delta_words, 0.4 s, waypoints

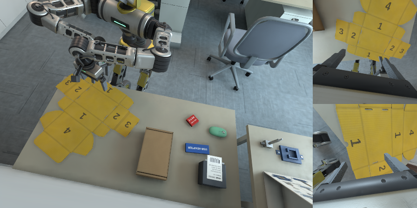R -270 824 610, -10 92 -39, -47 -39 -79, 110. L -231 639 442, 0 100 0, -87 0 49, 110. Base. Camera 916, 8 88 47, 100 -9 0

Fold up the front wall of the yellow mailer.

R left 8 down 7 away 27 tipaway 5 cw 6 tipleft 3 L right 0 B500500500
